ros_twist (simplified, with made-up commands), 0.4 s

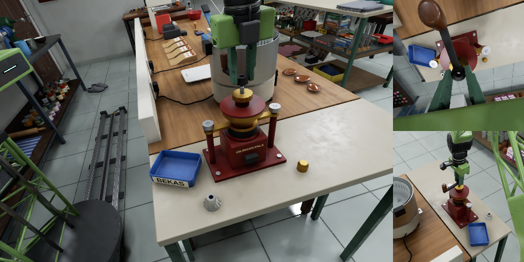R 861 -46 244, 0 0 -100, 97 24 0, 27. Base. Camera 788 -480 461, -8 78 -62, 99 0 -13

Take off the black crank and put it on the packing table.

twist: {linear: {x: -0.053, y: 0.086, z: 0.014}, angular: {x: 0.00, y: 0.00, z: 0.00}}
gripper: {position: 0.018}
cmd_vel: {linear: {x: 0.000, y: 0.000}, angular: {z: 0.000}}
